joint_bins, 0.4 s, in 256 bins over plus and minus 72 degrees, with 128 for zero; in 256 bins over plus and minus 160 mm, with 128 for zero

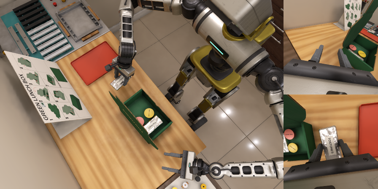R joints 72 58 -81 115 -114 77 48, 451 -224 116, 29 5 -96, 19 -98 0, 54. L joints 62 72 -89 103 -11 12 -99, 509 229 130, 63 -68 -38, -73 -68 0, 48. Torso joints 477. Base. Camera 620 194 1038, -21 -29 -93, -81 58 0

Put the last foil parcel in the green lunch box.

131 96 123 122 120 140 158 122 128 128 128 128 128 128 128 112 128 128 128 128
